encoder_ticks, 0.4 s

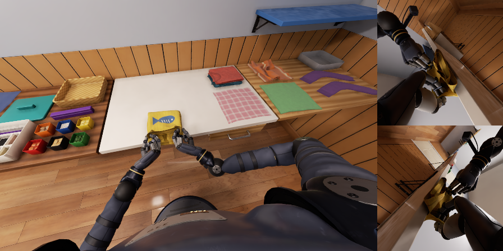R joints 40 45 -99 116 -85 -52 27, 455 -48 843, 98 5 21, -5 100 0, 7, tips 15 38 123, 23 59 125, 6 60 125, -10 41 61, -21 39 55. L joints -21 23 -23 119 -13 10 -72, 447 102 842, 98 6 20, -6 100 0, 7, tips 16 -38 124, 23 -60 125, 6 -59 125, -10 -42 60, -21 -40 55. Torso joints 630. Base. Head -11 53. Camera 123 -15 1332, 59 -12 -80, -20 -98 0
2500,2562,921,3366,1083,1459,2356,7,15,38,123,23,59,125,6,60,125,-10,41,61,-21,39,55,1808,2309,1789,3401,1900,2163,1224,7,16,-38,124,23,-60,125,6,-59,125,-10,-42,60,-21,-40,55,630,0,0,2048,1918,2655

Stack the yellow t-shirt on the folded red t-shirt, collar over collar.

2499,2569,919,3374,1082,1463,2359,27,15,26,125,23,67,126,6,68,126,-10,40,66,-21,40,58,1803,2314,1788,3403,1900,2168,1226,24,15,-27,125,23,-66,126,6,-66,125,-10,-40,65,-21,-40,58,630,0,0,2048,1918,2654
